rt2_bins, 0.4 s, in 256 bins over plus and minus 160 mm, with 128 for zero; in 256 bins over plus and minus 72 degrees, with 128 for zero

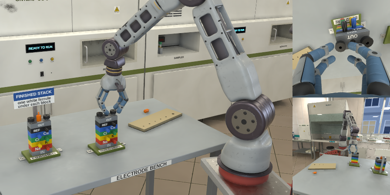R 654 -404 155, 3 -13 -99, 98 18 1, 30, tips 18 -24 146, 18 23 146, -18 23 146, -18 -23 147. Base. Camera 900 1036 699, -24 -91 -32, -97 25 3

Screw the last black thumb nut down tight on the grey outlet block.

0 135 132 128 128 128 191 193 128 128 128 128 129 128 128 128 128 128 128 128 128 128 128
